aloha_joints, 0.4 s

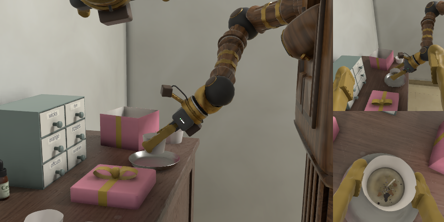R joints 83 52 53 126 0 67 111, 457 -229 61, 76 2 -64, 2 -100 -1, 57. L joints 142 60 24 126 45 -37 57, 404 127 372, 20 -98 -6, -96 -20 20, 100. Torso joints 440. Camera 230 610 318, 22 -95 -20, -97 -23 1
[2.472, 1.054, 0.412, 2.193, 0.782, -0.653, 0.987, 1.00, 1.442, 0.912, 0.923, 2.205, 0.008, 1.167, 1.939, 0.57, 0.440]

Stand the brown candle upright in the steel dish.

[2.471, 1.054, 0.413, 2.193, 0.783, -0.653, 0.986, 1.00, 1.398, 0.885, 0.915, 2.147, -0.028, 1.143, 1.959, 0.50, 0.440]
